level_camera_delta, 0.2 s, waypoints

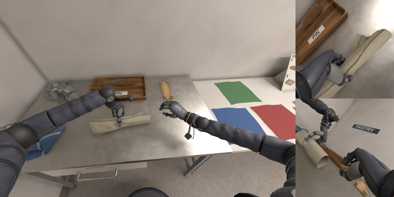R 92 544 422, -61 64 46, -51 -77 38, 20, tips 15 29 124, 21 64 126, 4 65 125, -13 65 122, -27 67 109. L -157 574 377, 3 90 -44, -4 -44 -90, 36, tips 18 -14 125, 20 -67 126, 3 -63 126, -13 -61 121, -28 -58 110. Base. Head -6 46. Camera 1481, 0 72 70, 100 0 0

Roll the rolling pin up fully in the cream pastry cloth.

R500500500500500500501t500500500i500501499m500500500l500500500 L500504506510500500485t500463490i500522493m501512495r500504499l501501500 B500500500 E500501
